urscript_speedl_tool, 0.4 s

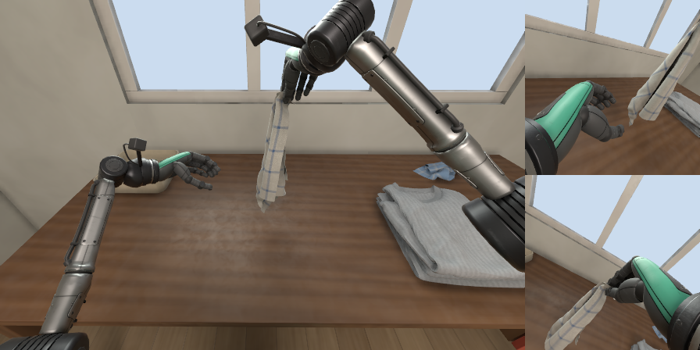R 54 141 496, -14 90 42, 1 -42 91, 0, tips 15 40 125, 21 51 126, 3 47 125, -13 47 122, -28 49 109. L -139 353 471, 83 56 -4, -15 15 -98, 48, tips 15 -15 124, 21 -78 126, 4 -78 125, -13 -78 121, -28 -80 109. Base. Head 0 32. Camera 1367, 0 59 81, 100 0 0

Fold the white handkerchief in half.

speedl(in_tool([0.000, 0.000, 0.000, 0.00, 0.00, 0.00]), a=5) # right
rq_move(255) # right
set_thumb([0.000, 0.000, 0.000]) # right
set_index([0.000, 0.000, 0.000]) # right
set_middle([0.000, 0.000, 0.000]) # right
set_ring([0.000, 0.000, 0.000]) # right
set_little([0.000, 0.000, 0.000]) # right
speedl(in_tool([0.004, 0.023, 0.042, 0.19, 0.49, -0.27]), a=5) # left
rq_move(129) # left
set_thumb([0.000, 0.000, 0.000]) # left
set_index([0.000, 0.000, 0.000]) # left
set_middle([0.000, 0.000, 0.000]) # left
set_ring([0.000, 0.000, 0.000]) # left
set_little([0.000, 0.000, 0.000]) # left
set_base([0.000, 0.000, 0.000])
set_head([0.00, 0.00])
